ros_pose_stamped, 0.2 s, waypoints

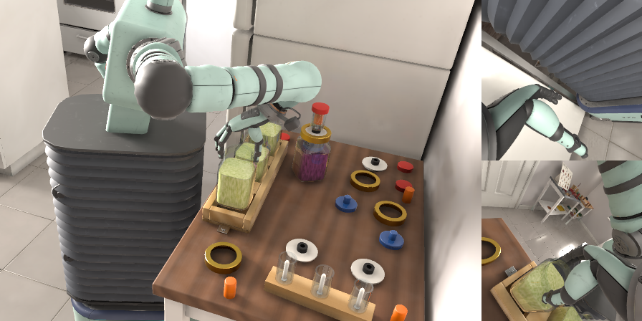R 266 -367 977, 0 0 -100, -99 17 0, 59, tips 13 5 105, 18 76 105, 3 77 105. L 53 285 513, 0 0 -100, -65 76 0, 81, tips 13 10 103, 18 -89 104, 3 -89 105. Base. Camera 183 -1212 1521, 9 83 -55, 100 -5 8
right_pose: {position: {x: 0.2662, y: -0.3674, z: 0.9775}, orientation: {x: 0.645, y: -0.765, z: -0.002, w: 0.000}}
right_gripper: {position: 0.0586}
right_thumb: {thumb_x: 0.0127, thumb_y: 0.0054, thumb_z: 0.1046}
right_index: {index_x: 0.0176, index_y: 0.0765, index_z: 0.1054}
right_middle: {middle_x: 0.0034, middle_y: 0.0768, middle_z: 0.1052}
left_pose: {position: {x: 0.0528, y: 0.2847, z: 0.5131}, orientation: {x: 0.344, y: -0.939, z: 0.000, w: 0.000}}
left_gripper: {position: 0.0806}
left_thumb: {thumb_x: 0.0127, thumb_y: 0.0103, thumb_z: 0.1033}
left_index: {index_x: 0.0178, index_y: -0.0890, index_z: 0.1043}
left_middle: {middle_x: 0.0034, middle_y: -0.0895, middle_z: 0.1053}
base: {forward: 0.0000, left: 0.0000, turn_left: 0.000}

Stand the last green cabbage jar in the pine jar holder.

right_pose: {position: {x: 0.2656, y: -0.3672, z: 0.9512}, orientation: {x: 0.649, y: -0.761, z: 0.001, w: 0.002}}
right_gripper: {position: 0.0446}
right_thumb: {thumb_x: 0.0146, thumb_y: 0.0347, thumb_z: 0.0993}
right_index: {index_x: 0.0171, index_y: 0.0578, index_z: 0.1044}
right_middle: {middle_x: 0.0036, middle_y: 0.0674, middle_z: 0.1042}
left_pose: {position: {x: 0.0533, y: 0.2853, z: 0.5135}, orientation: {x: 0.346, y: -0.938, z: 0.002, w: 0.001}}
base: {forward: 0.0000, left: 0.0002, turn_left: 0.000}
